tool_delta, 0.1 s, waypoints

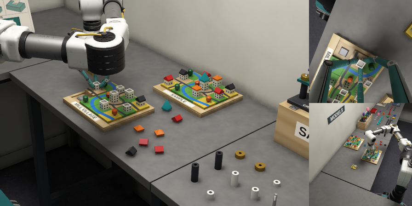R -191 782 1555, 2 100 -1, 78 -1 63, 21, tips 0 -15 199, 15 9 199, -15 9 200. Base. Camera 833, 1 48 88, 100 -1 0

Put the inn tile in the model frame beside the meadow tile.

R500501507500500500486t500504499i491497497m509496498 B500500500
